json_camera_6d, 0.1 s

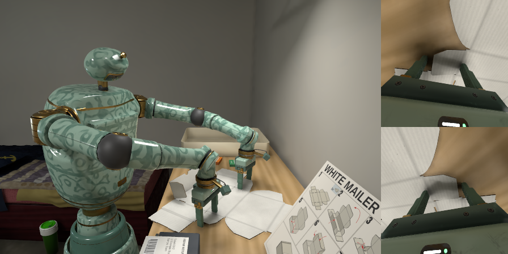R 59 304 837, 6 96 28, -59 26 -77, 81. L 238 247 1077, -2 98 18, -59 14 -79, 81. Base. Camera 502, -1 -97 -23
{"right": {"position": [0.059, 0.304, 0.837], "rotation": [0.808, 0.119, -0.577, -0.587, 0.258, -0.768], "gripper": 0.081}, "left": {"position": [0.238, 0.247, 1.077], "rotation": [0.806, 0.124, -0.579, -0.592, 0.138, -0.794], "gripper": 0.081}, "base": [0.000, 0.000, 0.000]}

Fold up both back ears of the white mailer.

{"right": {"position": [0.066, 0.304, 0.845], "rotation": [0.808, 0.114, -0.578, -0.586, 0.264, -0.766], "gripper": 0.080}, "left": {"position": [0.232, 0.252, 1.068], "rotation": [0.805, 0.130, -0.579, -0.593, 0.126, -0.795], "gripper": 0.080}, "base": [0.000, 0.000, 0.000]}
